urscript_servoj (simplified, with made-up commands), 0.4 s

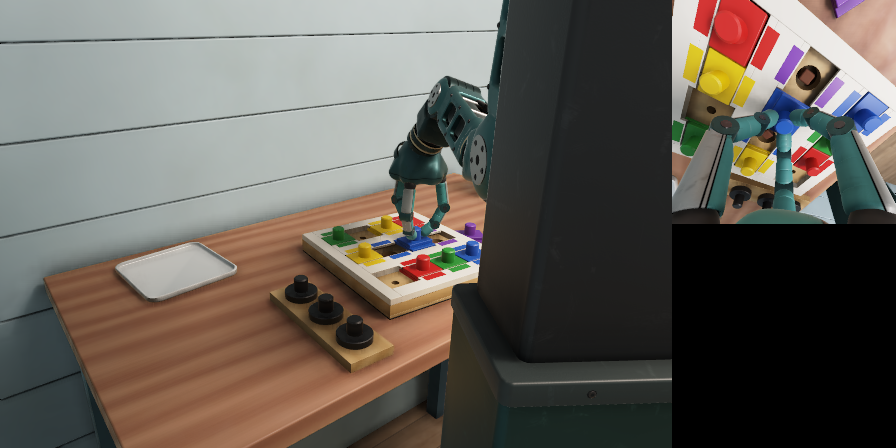R joints -1 2 100 20 -67 148, 450 40 63, 0 0 -100, -86 -51 0, 16, tips 0 -16 152, 14 8 152, -14 8 151. Torso joints 799. Base. Camera -386 212 411, 93 -3 -37, -4 -100 0
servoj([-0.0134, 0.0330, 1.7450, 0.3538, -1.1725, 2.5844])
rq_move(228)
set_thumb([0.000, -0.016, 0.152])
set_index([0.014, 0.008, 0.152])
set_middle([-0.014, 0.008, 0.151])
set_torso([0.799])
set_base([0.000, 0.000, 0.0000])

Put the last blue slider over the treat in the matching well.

servoj([-0.0137, 0.0315, 1.7215, 0.3574, -1.1486, 2.5746])
rq_move(253)
set_thumb([0.000, -0.001, 0.145])
set_index([-0.004, -0.003, 0.140])
set_middle([0.004, -0.002, 0.140])
set_base([0.000, 0.000, -0.0004])
